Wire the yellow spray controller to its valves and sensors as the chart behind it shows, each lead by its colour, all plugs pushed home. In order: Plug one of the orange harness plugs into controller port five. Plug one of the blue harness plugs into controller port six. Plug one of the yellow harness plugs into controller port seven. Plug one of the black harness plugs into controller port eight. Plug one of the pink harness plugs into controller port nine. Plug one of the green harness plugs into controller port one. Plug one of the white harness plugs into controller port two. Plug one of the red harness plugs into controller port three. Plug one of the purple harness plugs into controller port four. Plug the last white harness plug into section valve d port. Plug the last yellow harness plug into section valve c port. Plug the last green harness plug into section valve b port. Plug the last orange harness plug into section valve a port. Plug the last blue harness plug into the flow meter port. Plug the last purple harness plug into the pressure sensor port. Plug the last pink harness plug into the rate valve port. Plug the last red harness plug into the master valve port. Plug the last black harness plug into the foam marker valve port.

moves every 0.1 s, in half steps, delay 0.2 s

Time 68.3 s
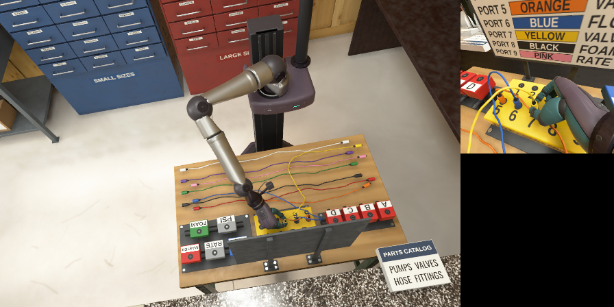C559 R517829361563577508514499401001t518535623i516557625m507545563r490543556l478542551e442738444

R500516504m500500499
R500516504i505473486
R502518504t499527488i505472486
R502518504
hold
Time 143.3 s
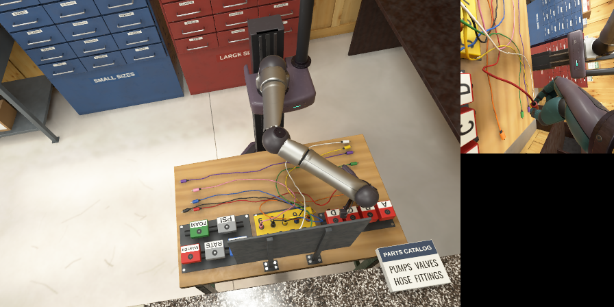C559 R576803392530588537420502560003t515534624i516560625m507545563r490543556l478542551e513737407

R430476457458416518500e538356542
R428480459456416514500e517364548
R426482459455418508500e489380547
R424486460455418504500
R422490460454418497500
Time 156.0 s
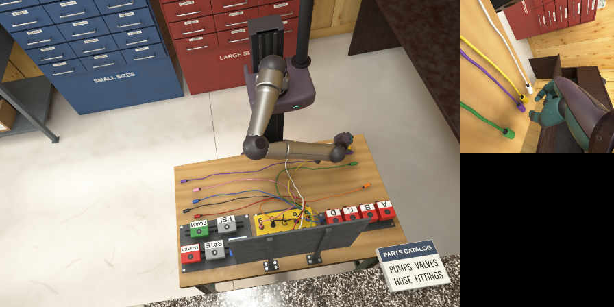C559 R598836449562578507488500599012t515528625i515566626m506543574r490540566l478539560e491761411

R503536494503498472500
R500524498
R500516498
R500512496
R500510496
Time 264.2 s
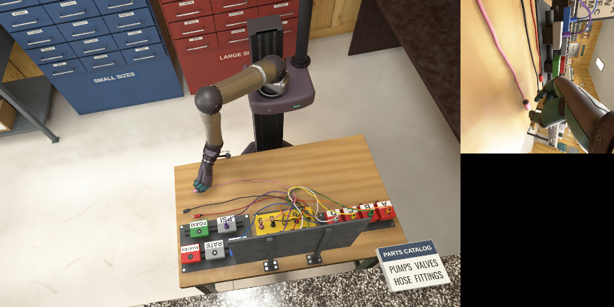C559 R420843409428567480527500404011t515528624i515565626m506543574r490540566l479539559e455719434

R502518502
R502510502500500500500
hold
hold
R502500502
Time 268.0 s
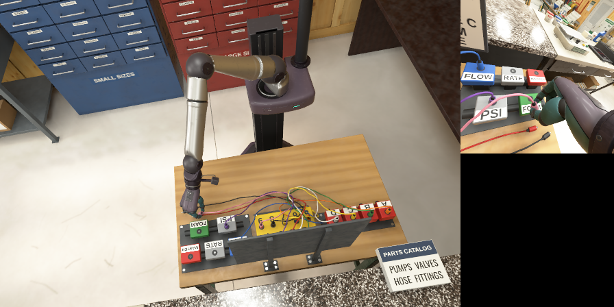C559 R434809362524596485451499413004t515533624i516559625m507545563r490543556l478542551e447700458

R543496372457544448500t502512496i502488496
R545512374462536458500t502513496i502487496
R538532399474526473500t502514495i502486495
R527546430485514486500
R516548463
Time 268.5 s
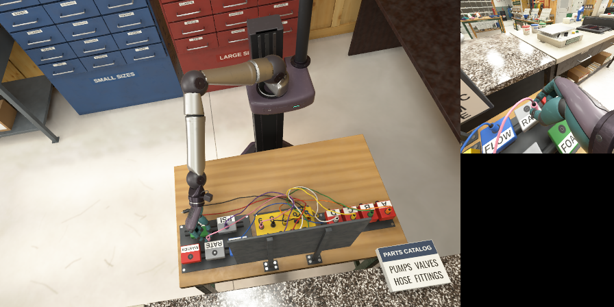C559 R442808336546575452428499430004t515533624i516559626m507545563r490543556l478542551e441719452

R508540485
R504526496t502510497i501491497
Rt502506498i501495498
R504504502m500500501r500500501l501500501
Rm500500502r500499501
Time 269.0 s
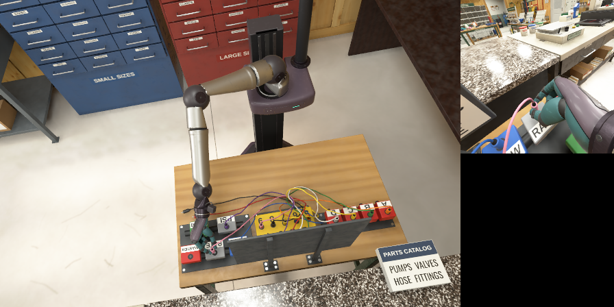C559 R444815331546573449427499432004t515533624i516559625m507545563r490543556l478542551e441727448

hold
hold
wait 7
R504502502504500504500
R506504503507500507500
R506506501507500507500
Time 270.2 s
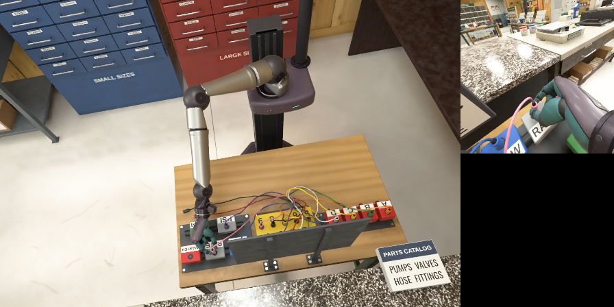C559 R444816331546573449427499432004t515533624i516559625m507545564r490542557l478542552e441727448

R504506502
R502508502
R502508504
R502508502
R502508502
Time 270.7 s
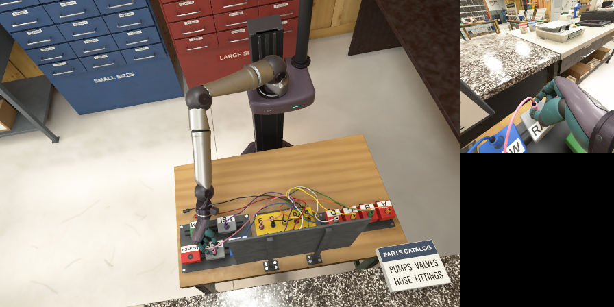C559 R445818331543576452427499432004t515533624i516559625m507545564r490542557l478542552e443725445

R502508502
R504508504
hold
Rt501507498i501493498r500500501l500499501
Rt501509498i501492498r500501500
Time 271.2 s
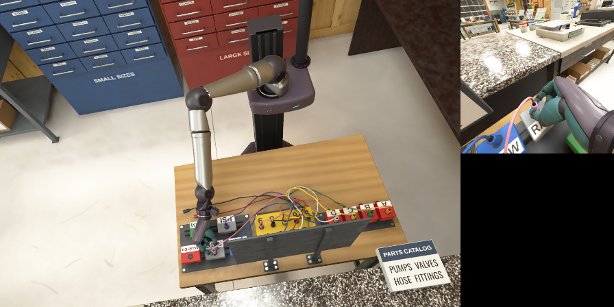C559 R445819331543576452427498432004t516533624i516559625m507545564r490542557l478542552e443727445

Rt500510497i501490497m500500499l500500499
Rt500512497i501489497r500501499
Rt501513496i502487496r500500499
R504504502t502521493i504479492
R504508504t503529487i505471486
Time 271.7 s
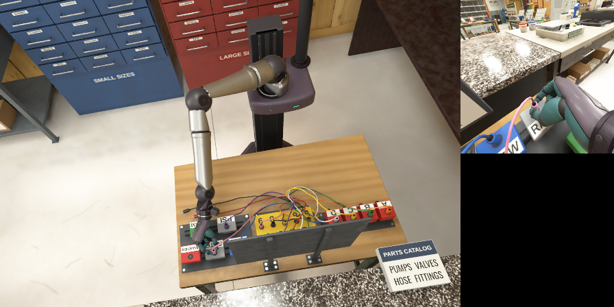C559 R445819331543576452427498432004t516533624i516559625m507545564r490543557l478541551e443727445

R504512504
R504514504t503530487i503471486
R504516504m500500499r500500499
R505518507
R505522507
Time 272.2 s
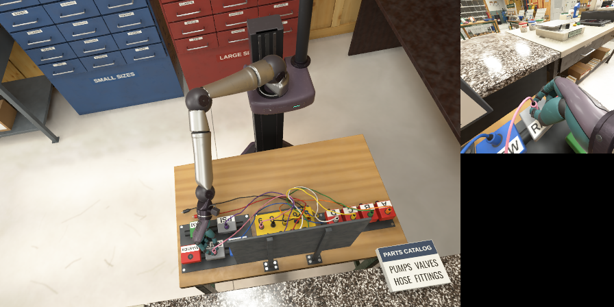C559 R445820331543576451427498432002t516534624i517558626m507545564r490543557l478541551e443728445

R505524507
R505524507
hold
R507516507
hold
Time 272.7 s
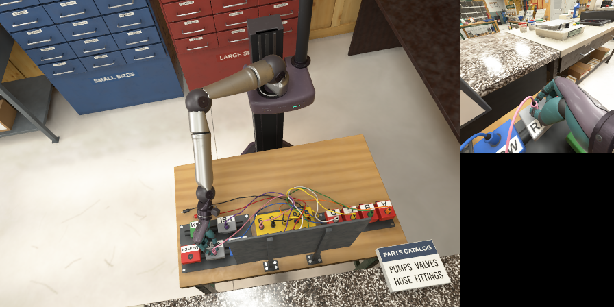C559 R445822331543576451426498432002t517535624i516559626m507545563r490543556l478541551e442729445

hold
R506508505t501515495i502484494
R504500504t500499500i500499500
R504496504t500498500i500502500
R504494504t500496500i500504500
Rt500493500i500507499m500500502r500499502l500499501
Rt499493500i499507499m500497504r500497503l501497503
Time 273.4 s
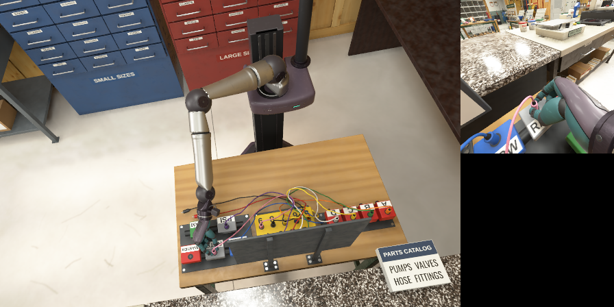C559 R445822331543576452427498432005t517533624i516562626m507545563r490543556l478541551e443729445

Rt499496500i499504499m500499507r500498506l501498505
Ri500501500m499500506r500499504
Ri500499500m499500506r500500503
Rm500500502r500500502l500500502
R497494508t499502500i500498500m500500504r500500504l500500504
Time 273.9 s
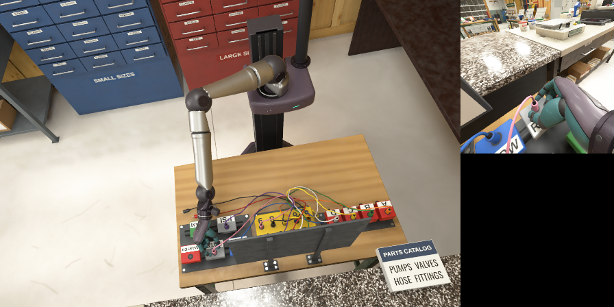C559 R445821331543576452427499432014t516527624i515568625m506544570r490541561l479539556e443728445

R488484515t500512497i501489497m500501501r500500502l500500502
R475470530t500504499i501495499m500501502r500500502l500500502
R464456543t501513497i502486496m500500499r500500499l501501499
R457450554t500499501i500500501m500500501r500500501l501500501
R456450562t501509498i501492498m500500498r500500498l501501498
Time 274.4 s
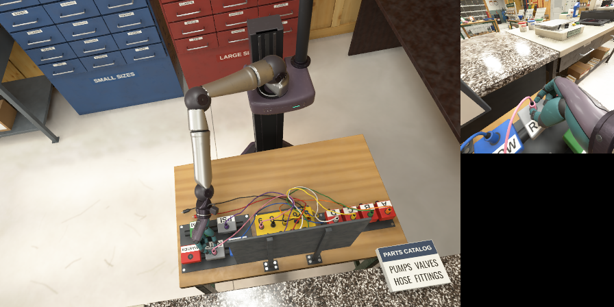C559 R443819334543576452427499432004t515534622i516561624m506544573r490540565l478539559e441725449

R457466574506494505500t499490503i498510503m500500502r500500502l500500501
R459488588515486514500
R461506593526474527500
R470516581534462540500
R480520564539454550500t500499500
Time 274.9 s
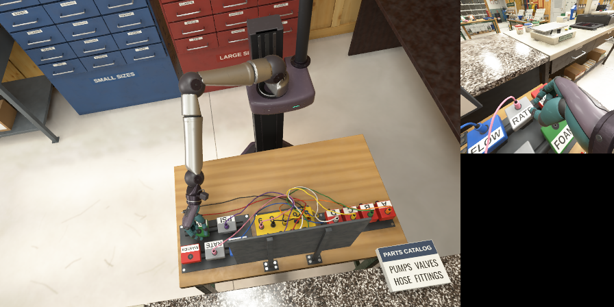C559 R434812347542580456429499429009t515530624i515564625m506543574r490540566l479539559e437717460

R489520551540450558500
R494522546538450562500
R496524544534448566500
R498526544530448567500
R500530544523448571500
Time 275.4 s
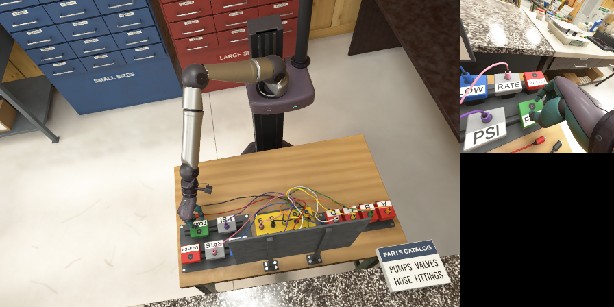C559 R429818361518598489455499411012t515528624i515566625m506544575r490540566l479539559e447705452

R502534544517448572500
R501538546513448572500
R501544548507450571500e604504406
R501548548503452569500e596528407
R500552544500458560500
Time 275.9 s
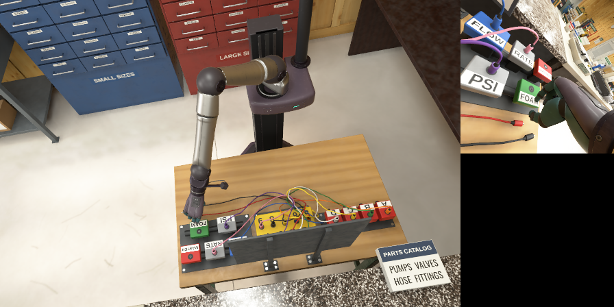C559 R427825370471596502491499400012t515528624i515566626m506544575r490540566l479539559e465700436

R496552536497470546500
R497544526499482528500
R498528516499490514500
hold
R502504504
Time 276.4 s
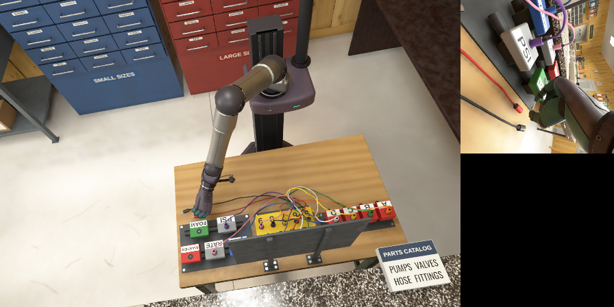C559 R425834376442581491514500401012t515528624i515566626m506544575r490540566l479539559e475709424

hold
hold
hold
hold
R494518503497500512500
R489536505496500524500
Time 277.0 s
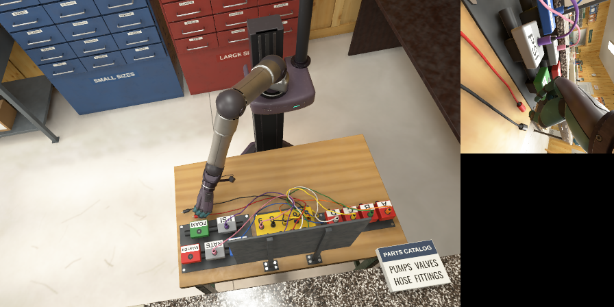C559 R426835377441580490516500401012t515528624i515566626m506544575r490540566l479539559e475709424

R489550507494498536500
R493550505494498540500
R495542506495498530500
R500534504
R498524504
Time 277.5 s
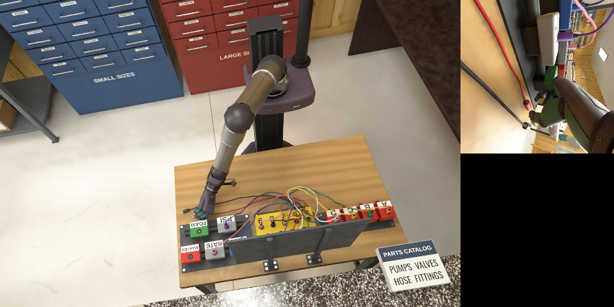C559 R423843377427567488517500401012t515528624i515566626m506544575r490540566l479539559e482723415

R500520502
R500512502500500502500
R502506502
hold
hold
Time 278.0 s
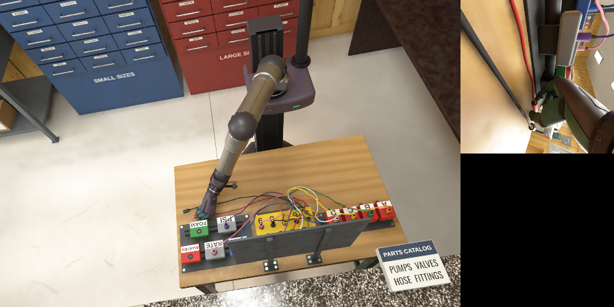C559 R423847378425564487517500401012t515528624i515566625m506544575r490540566l479539559e483728414

Rt500506500i500495500
hold
Ri501494500
Rt500505500i501494500
Rt500501499i500497499
Rt501506498i501492497m500500498r500500499l500500499
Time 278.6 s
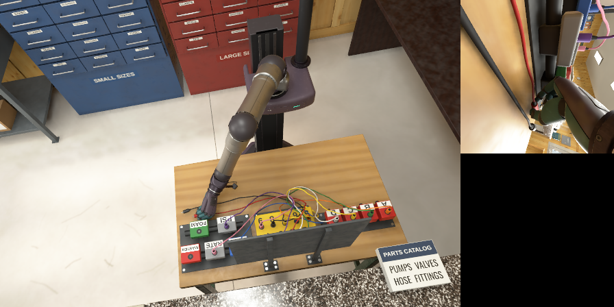C559 R423847377424564487517500401005t515533625i515562626m506543575r490540566l479539559e483728414

Rt502511496i502488495m500500497r500500497l500500497
Rt501509498i501492498l501500497
Rt501507498i501495498m500500497r500500497
Rm500500497r500500497l501501498
Rm500500497l500500498
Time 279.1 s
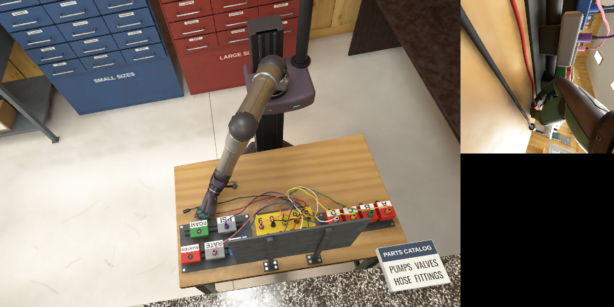C559 R423847378424564487517500401003t515534624i516560625m507544572r490540564l479539557e483728414

Rm500500497r500500497l500500498
hold
Ri501494499m500500497r500501498l500501498
hold
R494492501
R480480500r499501499
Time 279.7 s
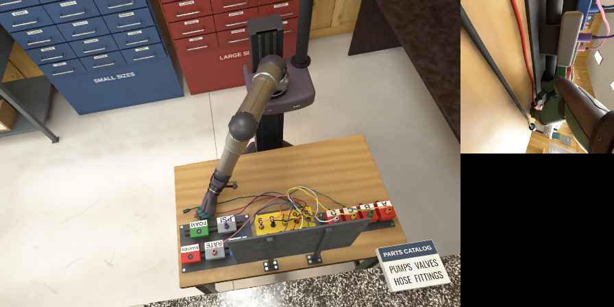C559 R423847378424564487517500401003t515534624i516560625m507544567r491541559l479540553e483728414

R456466498
R430456495
R408454493
R396458492
R391462489
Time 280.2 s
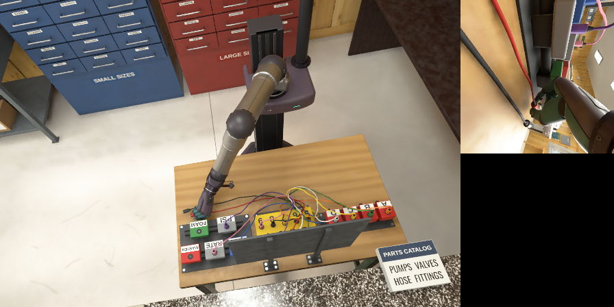C559 R416842377424564487517500401003t515534624i516561626m507544566r490542558l479541553e479724416

R391462487
R397458480
R410452475
R435444469500502496500
R465436466501508490500
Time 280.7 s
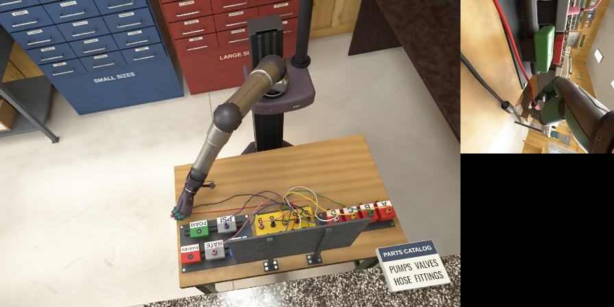C559 R395835374425564487517500401003t515534624i516561626m507544566r490542558l479541553e468723423

R494430459503516474500
R513424449502528456500
R522424440502538442500i501493498m500501499
R524426440498546434500t501508498i501491497m500501498r500501499l500501499
R524430442495548431500t501509498i501490497r500501498e409496591
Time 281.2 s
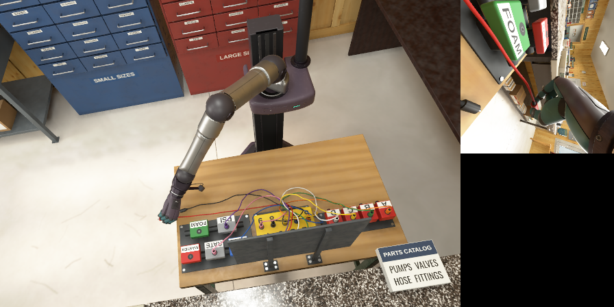C559 R390823366435576495507500400003t515534624i516561626m507544566r490542558l479541553e462712431

R526438444491548429500t501511497i501489497m500500498l500501499e425520571
R527448446485546428500t502513496i502488496l500500499
R533460449481544430500t502514495i502487495
R535468451477544431500t502513496i502489496r500501499
R535472453472546433500t502511497i502490497
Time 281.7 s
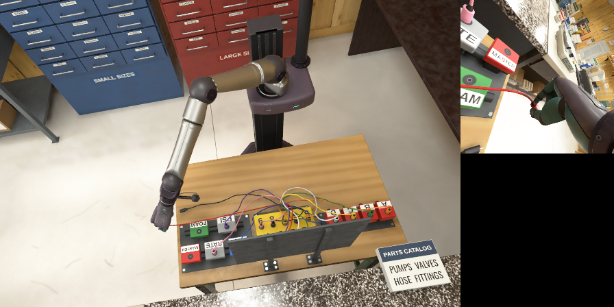C559 R397812354477597505474499403003t515534624i516559625m507545563r490543557l478542551e448714444

R537478453468546435500t501507498i501495498
R539482454464546436500t501506498
R545488450460546440500i500495498m500500501r500499501l501500501
R549492449455546443500
R556502445453546447500t502507498i500495499m500500502
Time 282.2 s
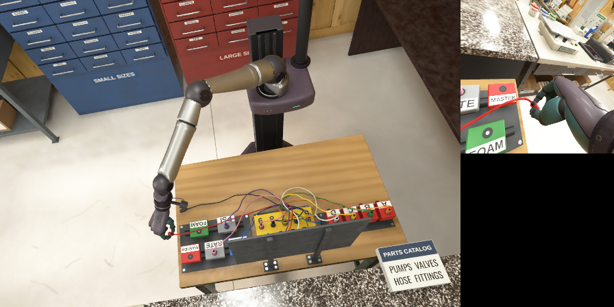C559 R405808343521597485445499416004t515533624i516560625m507545563r490543556l478541551e443721447

R560510442453544451500
R555526447460536462500t503508498i501494499
R546536456472524477500t503507499i501495499
R533542471t503507498
R519540486r500500501
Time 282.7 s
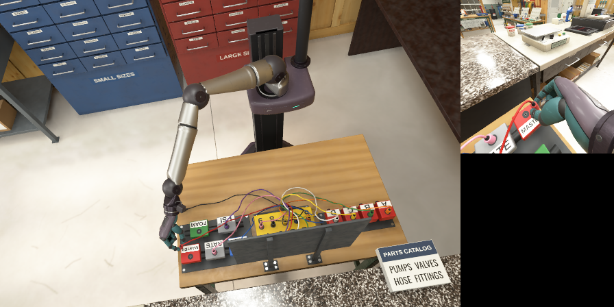C559 R417809330541576449423499436004t514533624i516560625m507545565r490542557l479541552e440729449

R511532495
hold
hold
R502500502
hold
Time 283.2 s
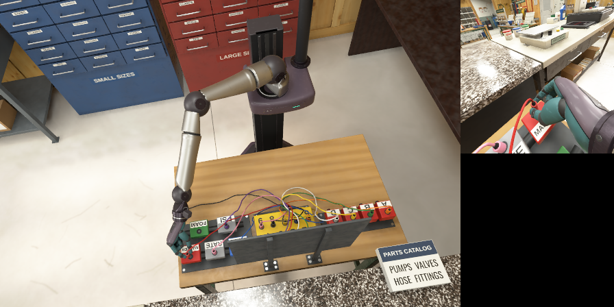C559 R420816327541573445421499439004t515534624i516560626m507545565r490542558l479541552e440735448

hold
R502502504
R504506504
R504510504
R504510502
R502508502
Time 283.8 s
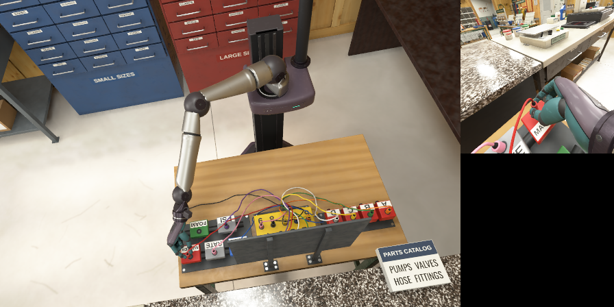C559 R420817327541573445421499439004t515534624i516560626m507545565r490542558l479541552e439736448

R502506502
R504508502
R504508502
R504510504
R504508504
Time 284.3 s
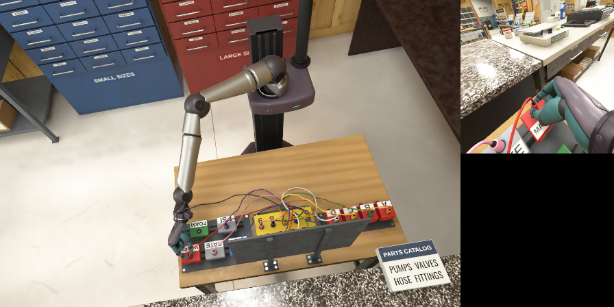C559 R420819327541573445421499439004t516534624i516560626m507545565r490542558l479541552e439738448

hold
Rt500507498i501492497
R504504502t500509498i501491497m500500499r500500499
Rt500510497i501490496m500500498r500500498l500500499
Rt500512497i501489497
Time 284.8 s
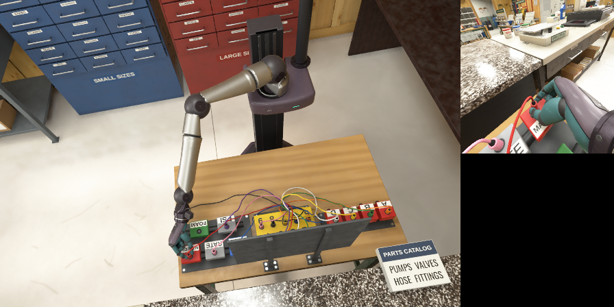C559 R420820328541573445421498439003t517534624i516560625m507545565r490542558l479541552e439739448

Rt500513496i502488496r500501499
Rt500514496i502487496
hold
R504504502t501521492i504479492
R504508504t502529487i505472487
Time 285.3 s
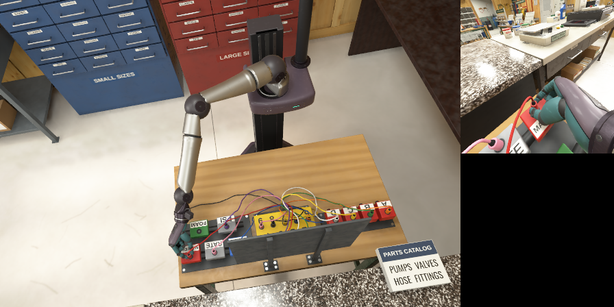C559 R420820328541573445421498439003t517534624i516560625m507545563r490543556l478541551e439739448

R506512505i504472486
R504512504t502530487i501471486
R506516505
R506520505i505472486
R508522505
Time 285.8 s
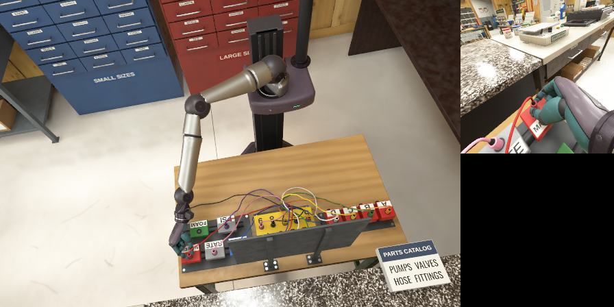C559 R420820328541573445421498439002t516535624i517559625m507545563r490543556l478541551e439740448

R508524505
R508526505
hold
hold
hold
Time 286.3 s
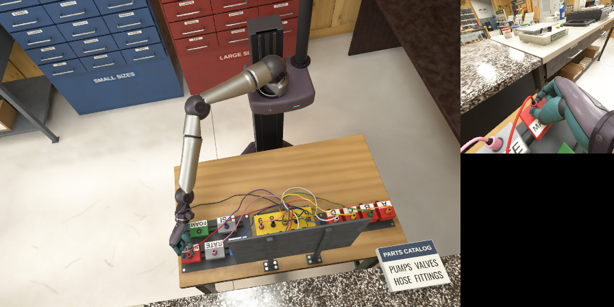C559 R420822328540572444420498440002t517535624i516559625m507545563r490543556l478541551e439741448

R506508505t500515495i502485495
R504502504t500499500i500499500
R504498504t500498500i500502500
R504496504t500496500i500504500
Rt499492500i500506499m500500502r500499502l500499501
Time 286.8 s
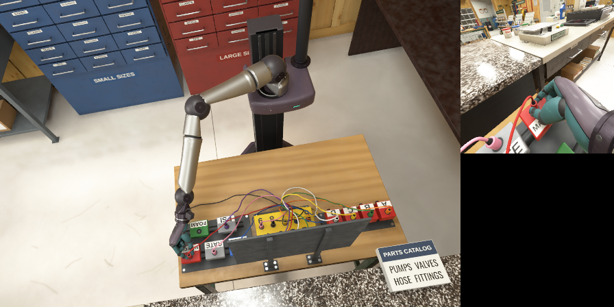C559 R420822328541573445421498439004t518534624i515562626m507545563r490543556l478541551e439741448

R504492502t498493500i499506499m500499505r500497504l501497503
Ri499504500m500499504r500499503l501498505
Ri500501500m499499507r500497504l500499503
Rt499500500m499498504r500499505l500500502
Rm500499504r500499505l500500502
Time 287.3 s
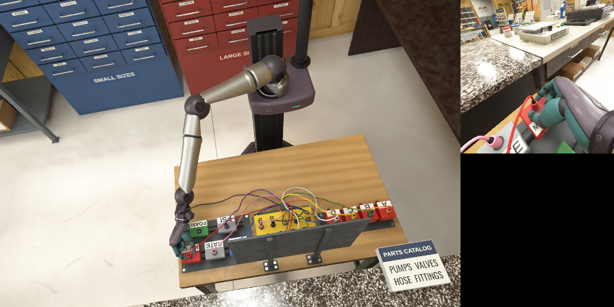C559 R420822328541573445421499439015t516526624i515569625m507543568r490541560l479539555e439740448

R497492508t499504500i500498500m500501503l501500504
R490484517t500513497i501489498m500501501r500501500l501500502
R479470532t500504499i500497499m500501502r500500501l500500502
R465456547t501513496i501488496m500501499r500500499l500501499
R462448557502496502500t500493502i499504502m500500502r500500501l500500501
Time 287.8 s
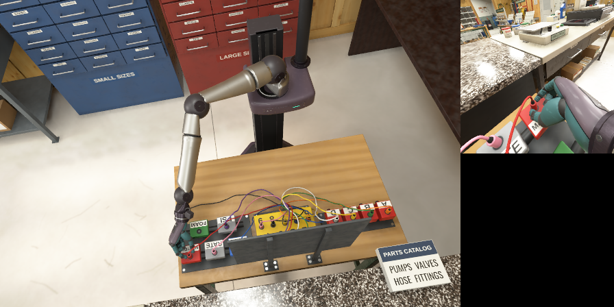C559 R419820330541573445421499439003t515535623i516562624m506543573r490540565l479539558e438738450

R464448561507490507500m500500501
R474458564518476518500
R481470572531460529500
R486484577540448542500
R492498580543442550500
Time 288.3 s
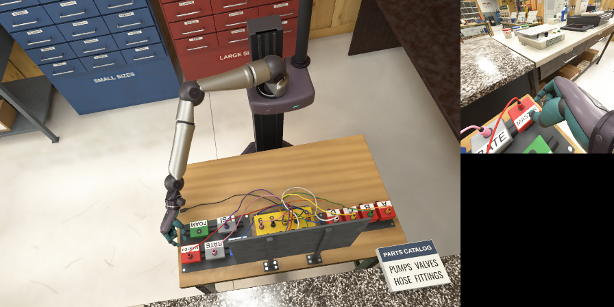C559 R412811342540580455427498431011t515528625i515565626m507543574r490540566l479539559e435728458

R499508576541440556500
R503516571536438560500
R507520569530438561500
R509524567526438565500
R509528569520438566500
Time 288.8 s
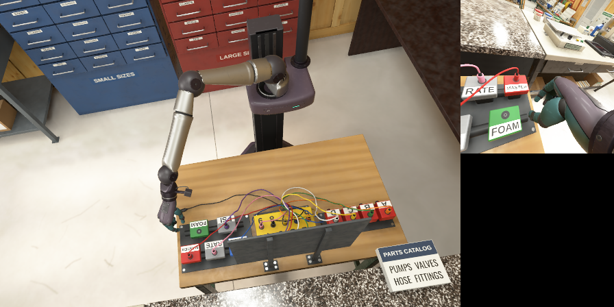C559 R411814358516598491462498408011t515528625i515565626m507543574r490540566l479539559e438717459

R513532570513438568500
R513538572507438567500
R513544576501438568500
R514552578495438568500
R514562580490440563500
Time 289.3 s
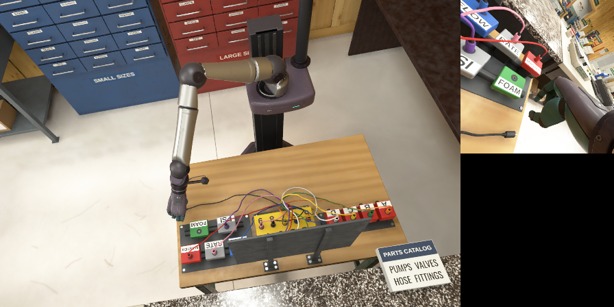C559 R411821371471596498504499400011t515528625i515565626m507543574r490540566l479539559e441709460

R513566572489452551500e509512469
R510568557491468533500e499530472
R506556539494482518500e496532478
R502536522497492508500e495526487
Re499510494
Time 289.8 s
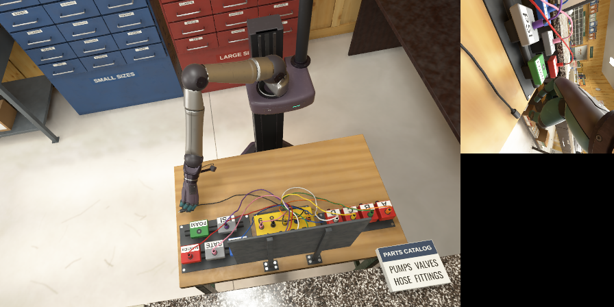C559 R412833383445581480535500406011t515528625i515565626m507543574r490540566l479539559e443710455

hold
hold
hold
R486518501495502512500
R472536501489504525500
R468550503487506535500
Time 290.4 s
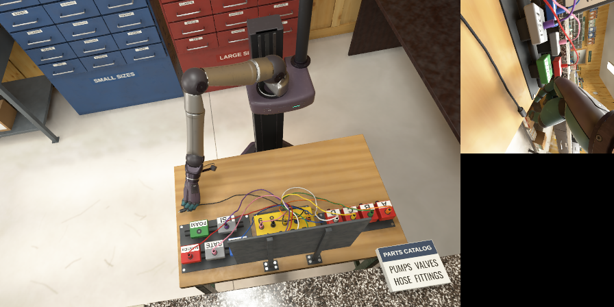C559 R411835385444580479536500407011t515528625i515565626m507543574r490540566l479539559e442712454

R474550501486506539500
R486542503491506529500
R494534503494504518500
R498524504
R500518504e494522499
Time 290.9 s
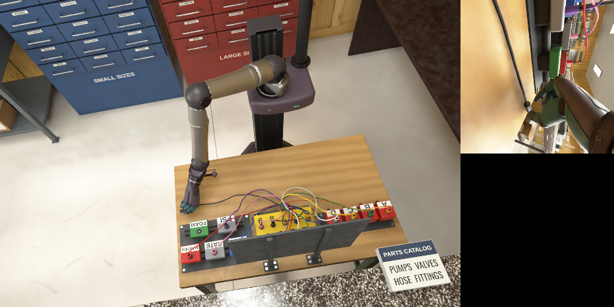C559 R406844384429566475533500405011t515528625i515565626m507543574r490540566l479539559e445724444

hold
hold
hold
Rt500506500i500493500
hold
